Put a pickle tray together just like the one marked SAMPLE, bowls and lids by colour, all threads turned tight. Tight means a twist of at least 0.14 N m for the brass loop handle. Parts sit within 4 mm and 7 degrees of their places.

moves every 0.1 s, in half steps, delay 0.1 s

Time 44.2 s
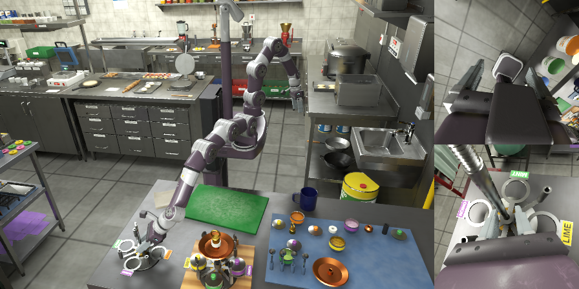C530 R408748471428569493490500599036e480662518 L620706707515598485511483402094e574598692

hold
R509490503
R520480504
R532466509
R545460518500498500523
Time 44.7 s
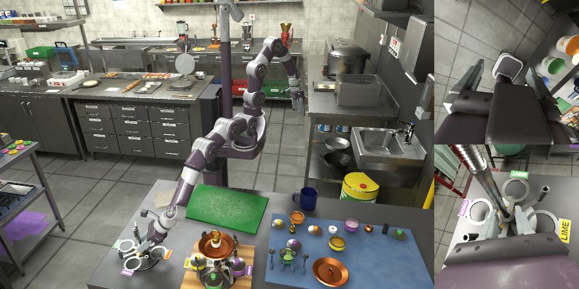C530 R411745471428569493490500599036e481657518 L620706707515598485511483402094e574598692

R560454532500492500500
R575454542500488500500
R589460546500488500500
R599468544501486498500
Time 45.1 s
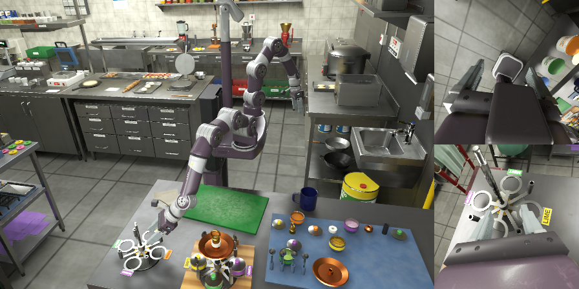C530 R424736477428569487483501599059e489639522 L620706707515598485511483402094e574598692

R606476539501486498500
R608484534502486499500
R610490532502486499500
R611492529502486499500
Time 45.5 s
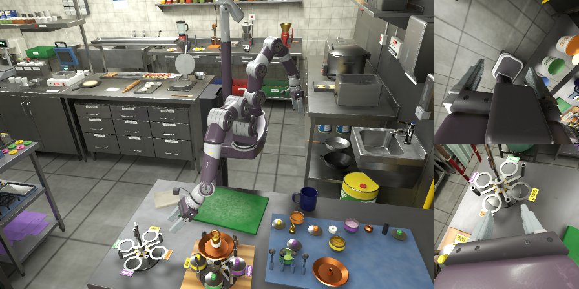C530 R447731485430569479472501596059e502629527 L620706707515598485511484402094e574598692

R610496526502482499500
R611498523502478499500
R615500522502474499500
R615502520502472499500e563488515
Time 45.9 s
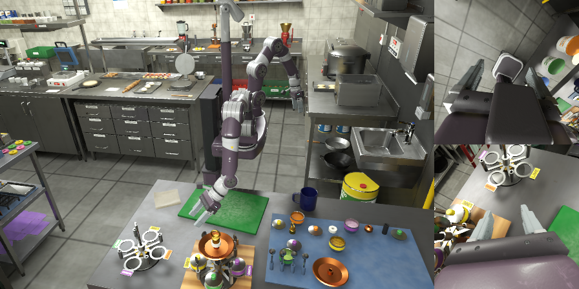C530 R471730489434569469458500591059e516624531 L620706707515598485511484402094e574598692

R613504516499468498500e560492513
R615504514499466498500e561494517
R615506514501464498500e560496520
R612506512502462499500e559498522
